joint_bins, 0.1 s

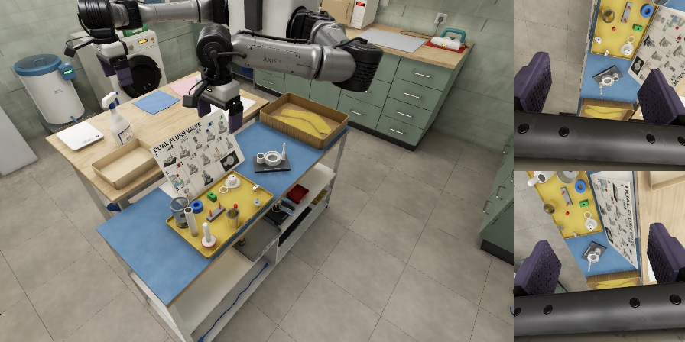R joints 92 28 -75 83 89 -102 -120, 596 -135 621, 4 3 -100, -8 -100 -4, 94. L joints 99 48 -86 93 96 -98 -132, 560 275 622, 3 -3 -100, 3 -100 3, 94. Torso joints 611. Base. Camera 958 731 1012, -55 -46 -69, -64 77 0

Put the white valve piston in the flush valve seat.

128 128 128 128 128 128 128 255 128 128 128 128 128 128 128 255 128 138 128 128
